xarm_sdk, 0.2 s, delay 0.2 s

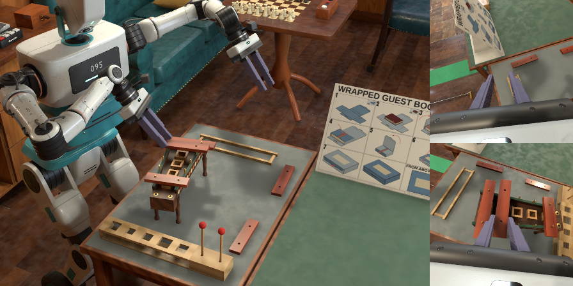R 415 22 174, 55 27 -79, 45 -89 0, 33. L 532 391 253, 61 5 -79, 8 -100 0, 39. Base. Camera 1513 -1022 1196, -54 63 -57, 76 64 -1
right.set_servo_cartesian([415.0, 22.2, 174.4, 179.7, -37.4, 26.7])
right.set_gripper_position(218)
left.set_servo_cartesian([532.4, 390.9, 253.0, 180.0, -38.0, 4.9])
left.set_gripper_position(258)
base.move(0.0, 0.0, 0.0)

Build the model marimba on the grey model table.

right.set_servo_cartesian([414.7, 22.5, 167.1, 179.8, -37.1, 26.3])
right.set_gripper_position(163)
